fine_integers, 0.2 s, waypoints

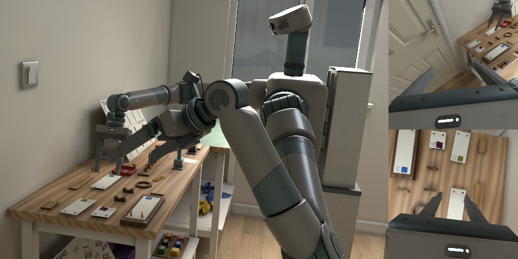R 680 -12 846, 1 36 -93, 100 -3 0, 70. L 392 522 1088, 76 -26 -59, -43 -89 -15, 128. Base. Camera 113 1365 1349, 18 -96 -22, -98 -19 7
68033,-1226,84573,-20500,-19920,-3764,7039,39154,52162,108751,26573,-7118,13837,12800,0,0,0

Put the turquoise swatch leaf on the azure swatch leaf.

69835,-3112,83173,-20541,-19942,-3818,7039,39162,52170,108737,26576,-7128,13850,12800,64,-41,11
